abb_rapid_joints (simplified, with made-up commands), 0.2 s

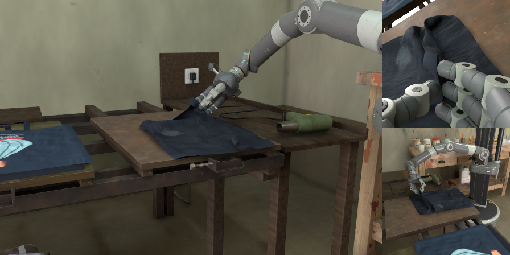R joints 48 69 -3 49 29 96 -22, 693 -398 64, 55 60 -58, 38 -80 -46, 0, tips 0 -19 174, 30 -3 175, 0 4 178, -30 -3 175. Torso joints 586. Camera 336 964 302, 28 -94 -22, -96 -28 0
MoveAbsJ [48.2,68.6,-2.9,49.5,28.7,95.9,-22.1], v10, fine, tool0;
g_MoveTo 0.0;
Set_thumb [0.0,-19.4,174.1];
Set_index [30.3,-2.7,174.7];
Set_middle [0.0,3.6,178.1];
Set_ring [-30.3,-3.1,175.2];
Set_torso [586.0];

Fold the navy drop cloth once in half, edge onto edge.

MoveAbsJ [48.8,70.0,-2.8,48.0,29.1,96.0,-21.9], v50, fine, tool0;
Set_thumb [0.0,-12.8,171.6];
Set_index [30.3,-2.9,174.8];
Set_middle [0.0,-4.5,175.1];
Set_ring [-30.3,-3.2,175.3];
